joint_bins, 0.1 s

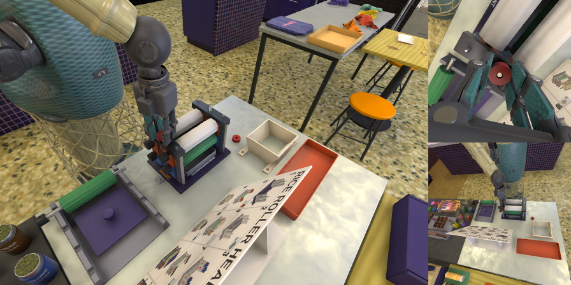R joints 154 18 25 120 -36 -49 124, 610 -135 1036, -1 -1 -100, 99 14 -1, 29. Torso joints 582. Base. Camera 914 -418 1432, -32 60 -73, 86 51 5

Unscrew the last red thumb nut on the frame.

124 135 135 128 119 122 94 1 128 128 128 128
